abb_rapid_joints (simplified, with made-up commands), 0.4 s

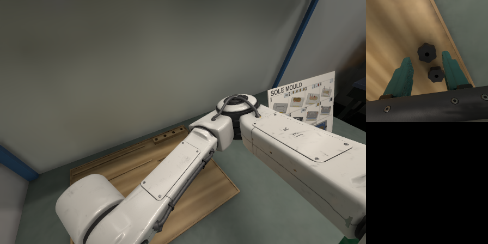R joints 27 74 -105 133 69 -90 43, 657 216 67, 0 0 -100, -91 43 0, 48. Torso joints 461. Base. Head -35 42. Camera 511 147 539, 61 -42 -67, -57 -82 0
MoveAbsJ [26.9,74.4,-104.7,132.8,68.6,-90.0,43.1], v10, fine, tool0;
g_MoveTo 48.5;
Set_torso [461.5];
Set_base [0.0,0.0,0.0];
Set_head [-34.9,42.1];

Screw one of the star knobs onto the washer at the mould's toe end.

MoveAbsJ [27.1,71.9,-108.5,130.7,64.3,-88.3,42.1], v80, fine, tool0;
Set_base [0.0,-0.2,0.0];
Set_head [-34.8,42.1];
